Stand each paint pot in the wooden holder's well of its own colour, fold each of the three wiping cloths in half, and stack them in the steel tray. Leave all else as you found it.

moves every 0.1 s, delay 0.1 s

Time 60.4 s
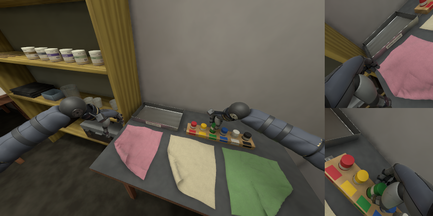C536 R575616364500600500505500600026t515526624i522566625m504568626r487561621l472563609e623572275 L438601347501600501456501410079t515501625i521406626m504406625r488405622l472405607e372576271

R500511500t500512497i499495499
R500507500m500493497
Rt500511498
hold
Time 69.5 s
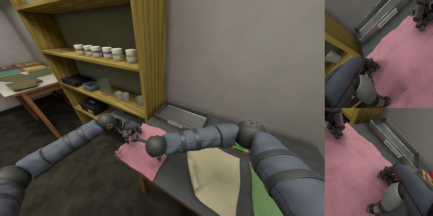C536 R499628332500600500535500594069t515504625i521587626m504590625r487589621l473590609e571568309 L457628355500600501440501420075t515498624i521408626m503407625r488409622l472408608e385591282

Rt502531495i500485498m500490499r500494500l500495500 Lt500494500i500503500m501500500r500505500
Rt503529491i500480496m500484498r500487500l500488500 Lt500494500i500504500r500505500
Rt502519492i500478495m500483498r500482500l500483500 Lt500494500i500506500r500505500l500505500
Rt501512495i499480496m500486498r500484500l500485500 Li500505500r500505500l500506500
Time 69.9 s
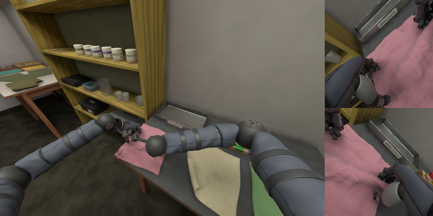C536 R500628332500600501535499594016t517542619i521572625m504574624r487580622l473581609e571568309 L457628355500600501440501420070t515495624i521412625m504407625r488415622l472416609e384591281

Rt500507498i499487497m500489499r500487500l500488500 Lt500494500i500505500r500505500
Rt500506499i500491498m500492499r500492500l500492500 Lt500494500i500505500r500505500l500505500
Rt500507497i500489497m500493499r500494500l500494500 Lt500494500r500505500l500506500
Rt500508497i500487497m500494499r500495500l500495500 Lt500494500i500505500r500505500l500506500
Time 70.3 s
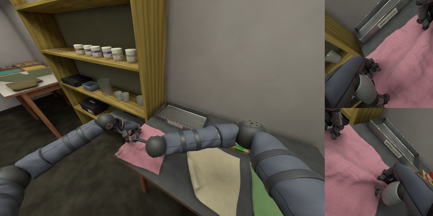C536 R500628332501600501535499594000t518548617i521561623m504561623r487564622l472566609e571568309 L457628355500600501440501420065t515492624i521416625m504407625r488421622l472423609e384591281

Rt500509496m500494499r500496500l500496500 Lt500494500i500505500r500505500l500505500
Rt500510496i499486496m500493499r500496500l500496500 Lr500505500l500505500
Rt501512495i499485495m500492498r500496500l500496500 Lt500494500i500505500r500505500l500505500
R500502500t501513494 L500503500r500505500l500505500
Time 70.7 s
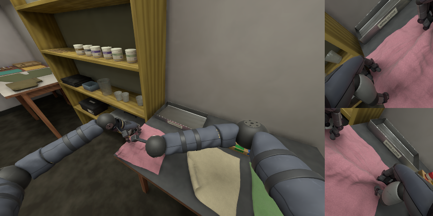C536 R500628332501600501535499594000t518547618i521561625m504559624r487558622l472560609e571568309 L457628355500600501440501420061t514489624i521418625m504408625r488428622l472431609e384591281

R500501499t501514494i499484494m501492497r500497500l500497500 L500502500r500505500l500505500
R500499499t501515493i499483494m501492497 L500501500t501495500i500505500r500505500l500505500
R500497500r500498500l500498500 L500497500t501495500i500505500r500505500l501505500
R501491500m500491497 L500491500500500500500t500495500r500505500l501505500
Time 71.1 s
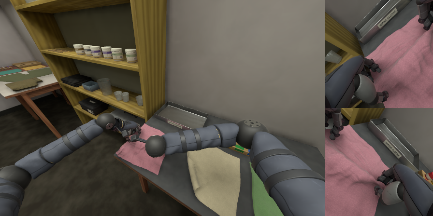C536 R500628331501600501535499594000t517547619i520561625m504558625r487555622l472557609e570568309 L457628355500600501440501420055t515485624i521421626m505408625r488433622l472436609e384591281

R501484500t501516492i500482493r500498500l500499500 L501485500t500496500i500505500r500505500l500505500
R500480500i500481493m500491496l500499500 L501480500t500496500i500505500r500505500l500505500
R500480500t501517492m501491496l500499500 L501479500t500496500i500505500r500505500l500505500
R500487500r500499500l500499500 L500488500t500496500i500506500r500505500l500505500
